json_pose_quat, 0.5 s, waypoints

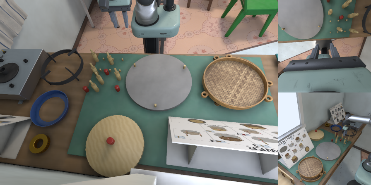R 429 -57 251, 0 0 -100, 0 -100 0, 36. Camera 954 124 668, -45 -15 -88, -11 99 -11
{"arm": {"position": [0.429, -0.057, 0.251], "rotation": [0.001, -1.000, 0.000, 0.001], "gripper": 0.036}}

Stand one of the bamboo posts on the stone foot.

{"arm": {"position": [0.450, -0.159, 0.125], "rotation": [0.000, -1.000, 0.000, 0.000]}}
